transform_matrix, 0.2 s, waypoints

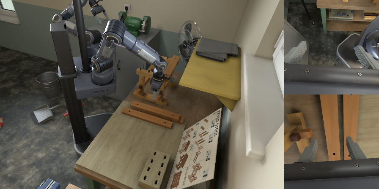R 346 -435 165, 0 -1 -100, -67 -75 1, 64. L 190 382 376, 43 -44 -79, -71 -70 0, 110. Base. Camera -101 -1291 928, 30 72 -62, 94 -34 5
right matrix: 0.746 -0.666 -0.003 0.346 -0.666 -0.746 -0.006 -0.435 0.001 0.007 -1.000 0.165; gripper: 0.064
left matrix: 0.556 -0.710 0.433 0.190 -0.560 -0.705 -0.435 0.382 0.614 0.000 -0.789 0.376; gripper: 0.110
base: 0.000 0.000 0.000

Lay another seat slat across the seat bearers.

right matrix: 0.747 -0.665 -0.003 0.347 -0.665 -0.747 -0.005 -0.435 0.001 0.006 -1.000 0.148
